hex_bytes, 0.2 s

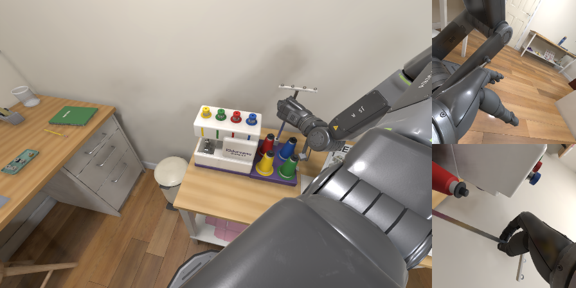R 283 398 535, 37 19 91, -92 -6 38, 5, tips 12 31 125, 18 49 121, 5 51 120, -10 38 59, -21 37 55. L -219 878 -344, 12 47 -88, -99 3 -12, 96, tips 15 12 123, 21 -106 124, 4 -106 125, -13 -107 122, -28 -104 102. Base. Head -37 49. Camera 1418, 1 76 65, 100 -1 0

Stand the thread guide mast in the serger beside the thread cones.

81F800804800800800FFF800800800800800800800800800800800800800800800800800800800800800000800800800800800800800800800800800800800800800800800800800800
